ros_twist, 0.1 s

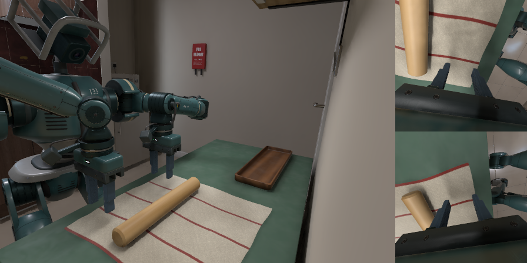R 426 -88 42, 0 0 -100, -99 -12 0, 48. L 407 114 44, 2 0 -100, -99 -12 -2, 48. Base. Camera 862 -298 330, -60 76 -25, 78 63 5

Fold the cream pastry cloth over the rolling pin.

right_twist: {linear: {x: 0.009, y: 0.007, z: -0.068}, angular: {x: 0.00, y: 0.00, z: 0.00}}
right_gripper: {position: 0.048}
left_twist: {linear: {x: -0.028, y: -0.001, z: -0.090}, angular: {x: 0.00, y: 0.00, z: 0.00}}
left_gripper: {position: 0.048}
cmd_vel: {linear: {x: 0.000, y: 0.000}, angular: {z: 0.00}}
